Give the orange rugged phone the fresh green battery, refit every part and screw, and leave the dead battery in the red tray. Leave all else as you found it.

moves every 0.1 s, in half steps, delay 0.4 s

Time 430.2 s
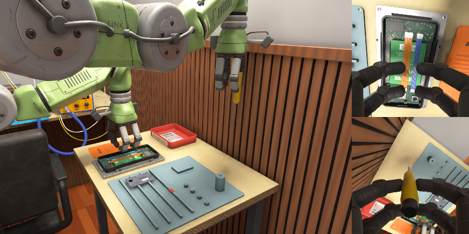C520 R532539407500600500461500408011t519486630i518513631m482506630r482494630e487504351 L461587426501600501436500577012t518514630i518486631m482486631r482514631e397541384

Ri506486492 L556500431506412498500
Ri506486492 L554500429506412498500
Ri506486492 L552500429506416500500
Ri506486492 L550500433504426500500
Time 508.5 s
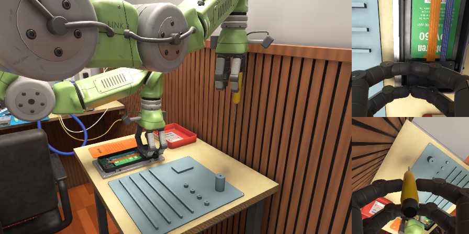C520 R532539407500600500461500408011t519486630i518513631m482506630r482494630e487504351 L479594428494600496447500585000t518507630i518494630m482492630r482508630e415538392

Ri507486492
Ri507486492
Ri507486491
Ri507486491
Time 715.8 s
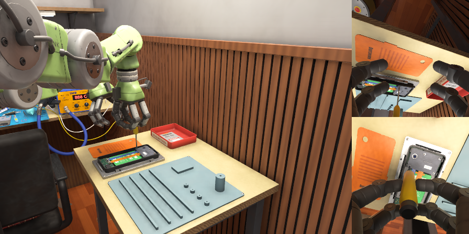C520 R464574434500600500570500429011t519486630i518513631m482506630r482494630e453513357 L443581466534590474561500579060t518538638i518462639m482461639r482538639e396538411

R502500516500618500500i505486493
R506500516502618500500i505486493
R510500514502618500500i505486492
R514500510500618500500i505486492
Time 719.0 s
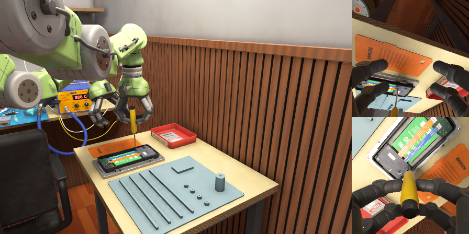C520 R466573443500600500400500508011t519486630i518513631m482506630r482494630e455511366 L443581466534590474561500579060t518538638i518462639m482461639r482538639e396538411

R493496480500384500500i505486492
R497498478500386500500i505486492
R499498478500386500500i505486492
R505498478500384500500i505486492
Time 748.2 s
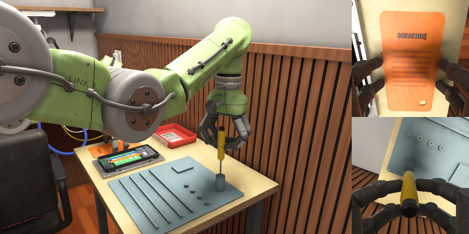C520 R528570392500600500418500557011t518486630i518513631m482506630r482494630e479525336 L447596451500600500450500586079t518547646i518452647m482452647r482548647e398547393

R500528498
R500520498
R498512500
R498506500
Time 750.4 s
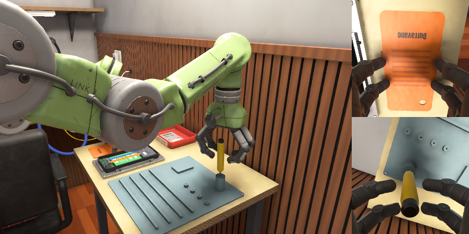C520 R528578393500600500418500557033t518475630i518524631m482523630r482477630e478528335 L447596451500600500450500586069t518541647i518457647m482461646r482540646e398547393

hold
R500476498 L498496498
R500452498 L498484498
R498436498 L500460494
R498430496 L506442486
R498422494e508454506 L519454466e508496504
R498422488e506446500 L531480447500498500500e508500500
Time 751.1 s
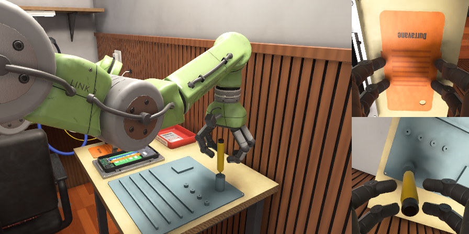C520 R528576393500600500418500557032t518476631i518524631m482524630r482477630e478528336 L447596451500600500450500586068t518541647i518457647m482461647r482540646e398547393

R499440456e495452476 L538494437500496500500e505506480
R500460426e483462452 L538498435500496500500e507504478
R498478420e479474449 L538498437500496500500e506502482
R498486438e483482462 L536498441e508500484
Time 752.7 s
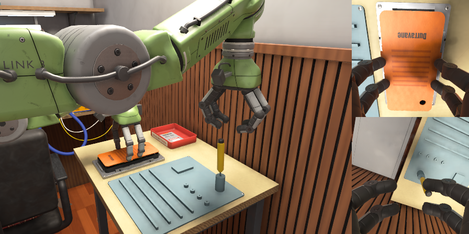C520 R528552376500600500418500557032t518476631i518524631m482524630r482477630e474511326 L463588426500600500447500585068t518541647i518457647m482461647r482540646e401548386

hold
hold
L496498500
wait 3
L498504498502500500500
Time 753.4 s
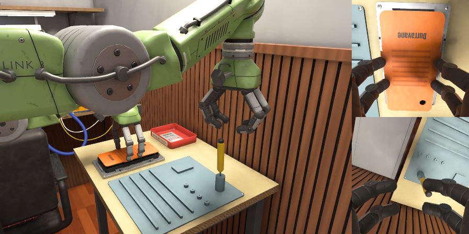C520 R528552376500600500418500557032t518476631i518524631m482524630r482477630e474512326 L463588426501600500447500585068t518541647i518457647m482461647r482540646e401548386

L498508498
L498508498
L498504498
L498506498
L498510498
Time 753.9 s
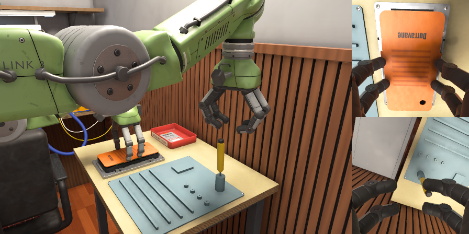C520 R528552376500600500418500557032t518476631i518524631m482524630r482477630e474512326 L462589426500600501447500585068t518541647i518457647m482461647r482540646e400548386

L498516500500500502500
L498520500
L498524498
L498528500
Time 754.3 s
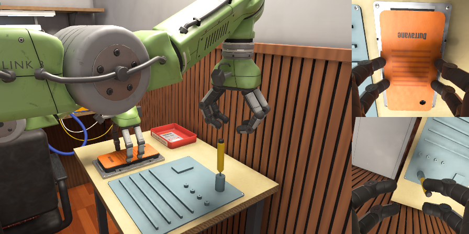C520 R528552376500600500418500557032t518476631i518524631m482524630r482477630e474512326 L463590426501600501447500585069t518541647i518457646m482461647r482540646e400548385

L498534500
L496538500
hold
hold
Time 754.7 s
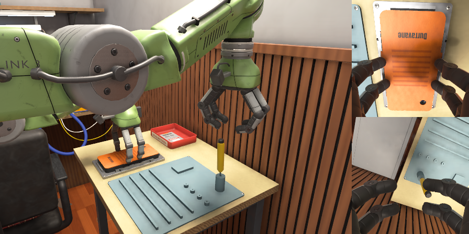C520 R528551376500600500418500557032t518476631i518524631m482524630r482477630e475512326 L463590426501600501447500585069t518542647i518457646m482461646r482541646e400548386

hold
hold
L496528500
L498518500
L498508500
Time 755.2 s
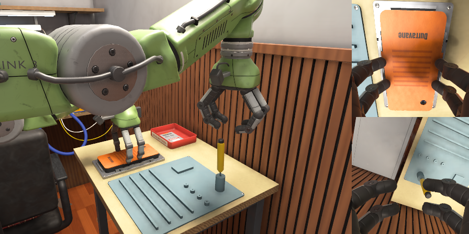C520 R527551375500600500418500557032t518476631i518524631m482524630r482477630e475512326 L463590426501600501447500585069t518543647i518457645m482461646r482542646e400548386

L498500500
L498498500
hold
hold
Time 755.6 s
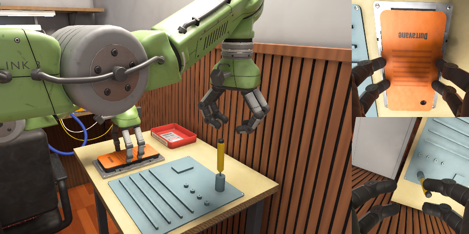C520 R528552376500600500418500557032t518476631i518524631m482524630r482477630e475512326 L463590426500600500447500585069t518542647i518457646m482461646r482541646e400548386

hold
L498498498
L498496498
hold
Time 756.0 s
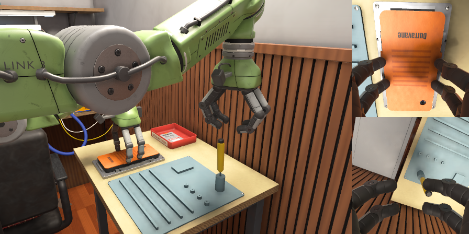C520 R528552376500600500418500557032t518476631i518524631m482524630r482477630e475512326 L462590426500600500447500585069t518542647i518457646m482461646r482541646e400548386

L498494498
hold
hold
hold
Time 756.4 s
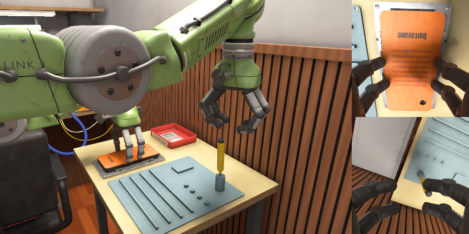C520 R528552376500600500418500557032t518476631i518524631m482524630r482477630e474512326 L462590426500600500447500585068t518542647i518457647m482461646r482540646e400548386

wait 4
Rt500495500i500505500m500505501r500494501 L498496498t500490498i500516498m500512498r500487498
Rt500490502i500511503m500511504r500489504 L498498498t500499500i500505500m500501500r500498500
Rt500487508i500514508m500514509r500486509 Lt500511500i500492500m500488500r500511500
Rt500492507i500510507m500510507r500490507 Lt500514500i500487500m500483500r500516500
Lt500514500i500486500r500516500
Lt500506500i500492500r500508500
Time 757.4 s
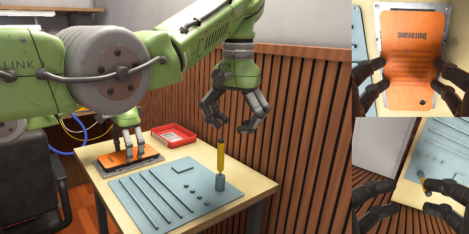C520 R528552376500600500418500557037t518473631i518526631m482526631r482474631e474512326 L462590426500600500447500585069t518541647i518457647m482461646r482540647e400548385

hold
L498498500m500499500
Rt500499500 L498486500
L498470498
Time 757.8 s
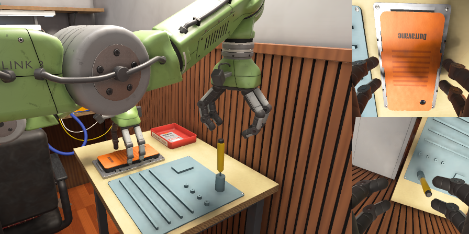C520 R528552376500600500418500557059t518463638i518538638m482538638r482462638e474512326 L462590426500600501447499585094t518555647i518445647m482445647r482555647e400548386

Rt500499500 L498456498
L498450500
L496446506
L486442518
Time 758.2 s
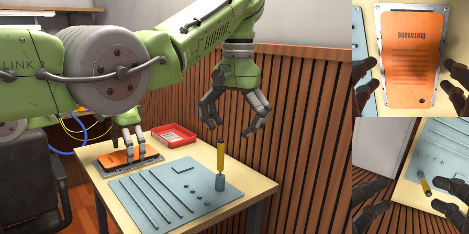C520 R528552376500600500418500557059t518463638i518538638m482538639r482462638e474512326 L462588426500600501447499585096t518556647i518444647m482444647r482556647e400548386

L473438529
L463442549
L452454567
L444462579
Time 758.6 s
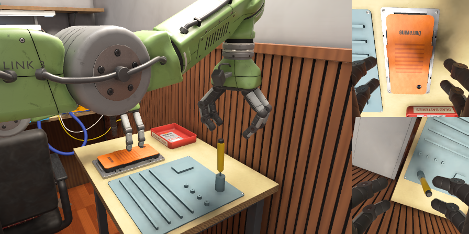C520 R528552376500600500418500557060t518462638i518538638m482538639r482462638e474512326 L462578427500600500447499585096t518556647i518444647m482444647r482556647e402545387

L442464579
L450468567
L461476549
L475484529
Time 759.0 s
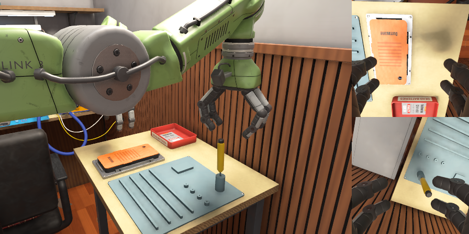C520 R528552376500600500418500557060t518462638i518538638m482538639r482462638e474512326 L453567439500600500447500585096t518556647i518444647m482444647r482556647e400534390

hold
hold
hold
hold
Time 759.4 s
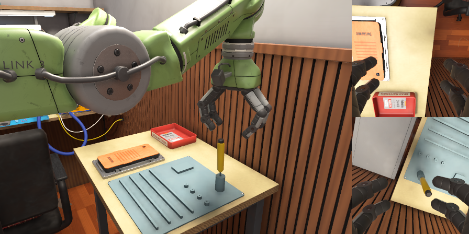C520 R528552376500600500418500557060t518462638i518538638m482538639r482462638e474512326 L443562452500600500447500585096t518556647i518444647m482444647r482556647e399527395

hold
hold
hold
hold
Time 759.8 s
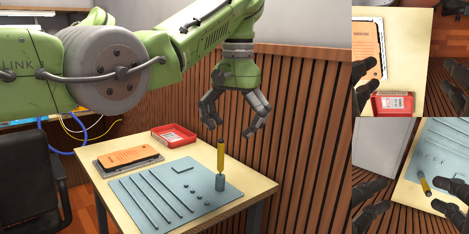C520 R528552376500600500418500557060t518462638i518538638m482538639r482462638e474512326 L443561453500600500447499585096t518556647i518444647m482444647r482556647e399527396

hold
hold
hold
hold
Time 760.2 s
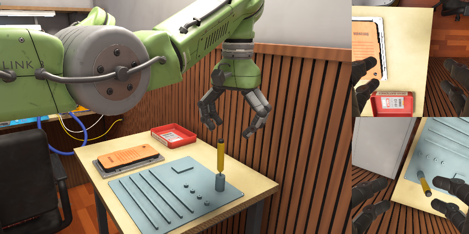C520 R528552376500600500418500557060t518462638i518538638m482538639r482462638e474512326 L443561453500600501447499585096t518556647i518444647m482444647r482556647e399527396

hold
hold
hold
hold
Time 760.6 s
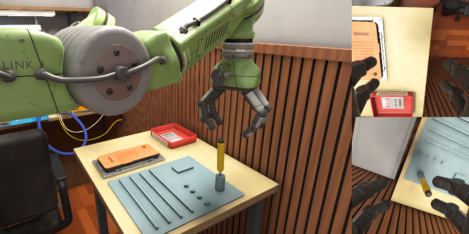C520 R528552376500600500418500557060t518462638i518538638m482538639r482462638e474512326 L443561453500600501447499585096t518556647i518444647m482444647r482556647e399527396

done
